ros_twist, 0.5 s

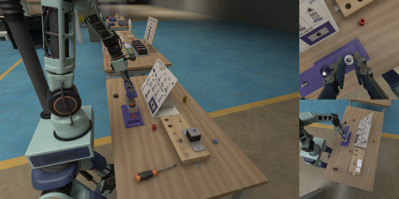R 314 261 246, 29 -8 -95, -27 -96 0, 19. Base. Camera 194 -592 699, 22 82 -53, 96 -26 0

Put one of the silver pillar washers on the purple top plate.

twist: {linear: {x: 0.001, y: 0.001, z: -0.026}, angular: {x: 0.00, y: 0.02, z: 0.00}}
gripper: {position: 0.009}
cmd_vel: {linear: {x: 0.000, y: 0.000}, angular: {z: 0.000}}
